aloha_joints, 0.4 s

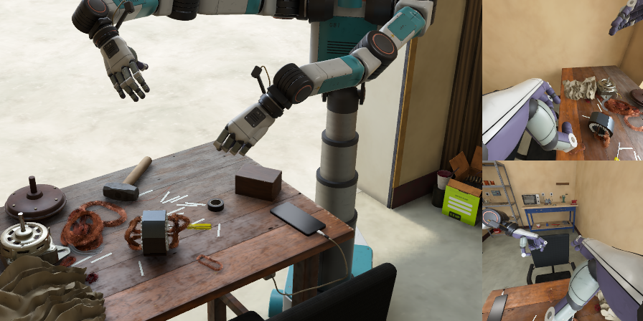R joints 107 53 -108 31 150 -86 -28, 588 -451 474, -19 59 -79, 95 31 0, 93, tips 15 -37 105, 21 131 99, 4 132 103, -13 132 99, -32 124 77. L joints 82 -16 -57 26 76 -53 17, 660 -250 358, -23 -49 -84, -90 43 0, 21, tips 16 -20 105, 17 -76 105, 7 -36 86, -9 -31 78, -18 -32 70. Torso joints 482. Camera 2107 51 1145, -86 -16 -49, -18 98 0
[1.434, -0.285, -0.995, 0.457, 1.319, -0.928, 0.301, 0.23, 0.016, -0.020, 0.105, 0.017, -0.076, 0.105, 0.007, -0.036, 0.086, -0.009, -0.031, 0.078, -0.018, -0.032, 0.070, 1.873, 0.927, -1.890, 0.534, 2.618, -1.506, -0.486, 1.00, 0.015, -0.037, 0.105, 0.021, 0.131, 0.099, 0.004, 0.132, 0.103, -0.013, 0.132, 0.099, -0.032, 0.124, 0.077, 0.482]

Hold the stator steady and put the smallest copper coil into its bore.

[1.434, -0.294, -0.945, 0.455, 1.272, -0.943, 0.300, 0.22, 0.016, -0.020, 0.105, 0.017, -0.076, 0.105, 0.007, -0.036, 0.087, -0.009, -0.031, 0.078, -0.017, -0.032, 0.071, 1.839, 0.934, -1.751, 0.535, 2.511, -1.525, -0.457, 1.00, 0.015, -0.037, 0.105, 0.021, 0.131, 0.099, 0.004, 0.132, 0.103, -0.013, 0.132, 0.099, -0.032, 0.124, 0.077, 0.469]
